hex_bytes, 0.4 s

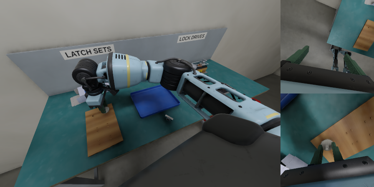R -180 384 275, 0 100 1, 5 1 -100, 28. L -424 154 0, 0 100 0, 89 0 46, 110. Base. Head -28 46. Camera 427, 0 72 70, 100 0 0

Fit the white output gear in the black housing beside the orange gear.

7FE8018047FC8057E8F28800800800800800800000800800800800800
